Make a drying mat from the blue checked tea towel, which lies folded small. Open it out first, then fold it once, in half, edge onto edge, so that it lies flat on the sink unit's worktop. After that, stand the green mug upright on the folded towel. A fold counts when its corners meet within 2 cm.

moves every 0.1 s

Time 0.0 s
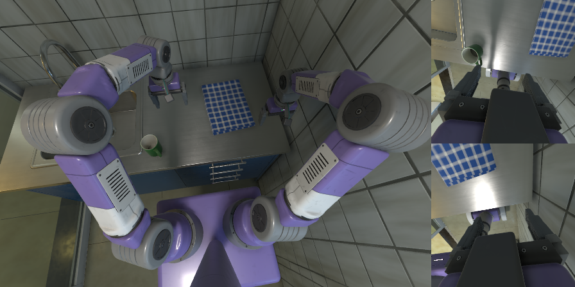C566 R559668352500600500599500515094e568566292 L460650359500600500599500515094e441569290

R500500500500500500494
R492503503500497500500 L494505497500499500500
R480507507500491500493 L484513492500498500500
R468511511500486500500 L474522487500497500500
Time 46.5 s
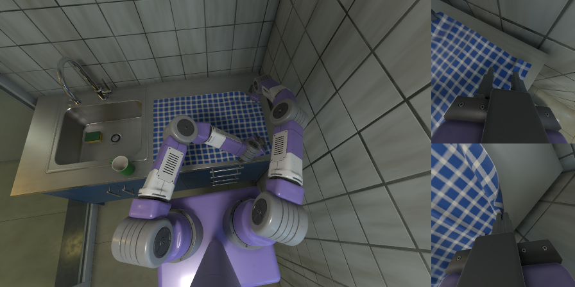C566 R556724424501593537546467582002e562636336 L559725354543574551554524420040e471641324

R495511475487487497500 L446498488492490500500
R496513475488487498500 L446499488492489500500
R496513474488487498500 L446499488492488500500
R495513474487487498500 L446500488491488500500
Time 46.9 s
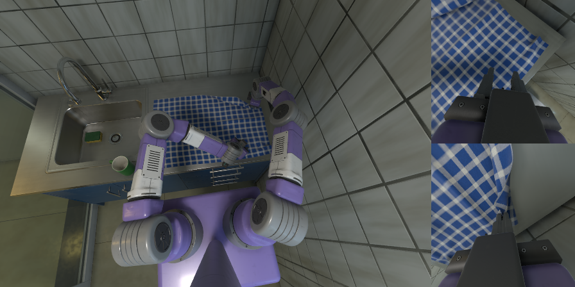C566 R553730412500599516525485596002e562638336 L533724348534581548569514429040e452637326

R495515474488487498500 L445500488490487501500
R496517475490488499500 L445500488490486502500
R498518478492492499500 L446500488490486502500
R498519483494495500500 L447500488490485502500
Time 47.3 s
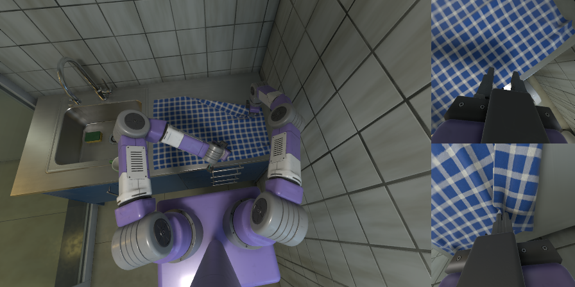C566 R552738402500600502510498599002e562642336 L509724343523588542582506443040e434632323

R498516490 L447500488489485502500
R499513495499499500510 L448501489489485502500
R500507497 L449500489489485502500
R500503497500500500520 L449500488490485503500
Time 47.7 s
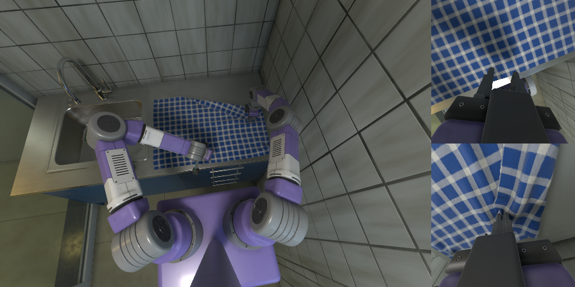C566 R552743399500600500508500600002e561645336 L486723338512594531593501463040e420626316

R500500497 L449500488490485503500
R500500495500500500524 L450500487489485502500
R500500495 L449499488489485502500
R500500495500500500510 L448500488490486502500
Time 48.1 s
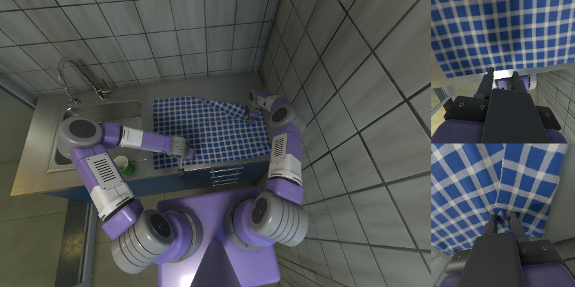C566 R551743397500600500508500600038e563643336 L464723332503598517599500485040e408618307

R500500495 L448502489491486502500
R500500495 L449506489492487501500
R499500496 L450509491493488500500
R499500497 L450512492493488500500
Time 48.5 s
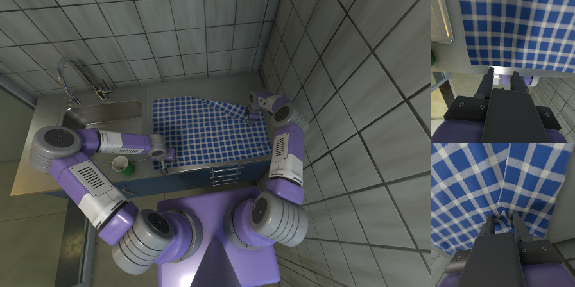C566 R551743395500600500508500600041e564641336 L441726328500600505600499505040e398614297

R500500498 L457513493495490500500
R500499498 L466511495496492500500e487505486
R500490496 L479506497
R501477494 L492502499499498500500
